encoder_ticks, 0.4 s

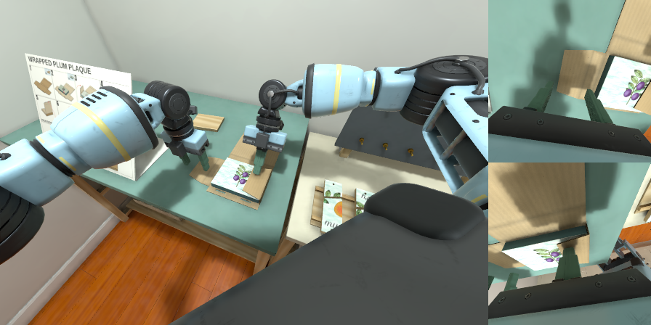R joints 126 49 -108 96 -55 76 -94, 465 -209 882, -34 38 -86, -74 -67 0, 0. L joints 115 -1 -88 60 90 -87 13, 567 -52 883, -4 -8 -100, -75 -66 8, 61. Torso joints 380. Base. Head -26 49. Camera 193 -34 1280, 59 -29 -75, -44 -90 0
3480,2603,815,3142,1420,2916,982,0,3360,2040,1050,2736,3068,1053,2192,61,380,0,0,2048,1754,2603

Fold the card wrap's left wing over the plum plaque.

3476,2603,811,3143,1412,2910,982,0,3341,2018,1017,2689,3072,1066,2169,61,379,0,0,2048,1754,2603
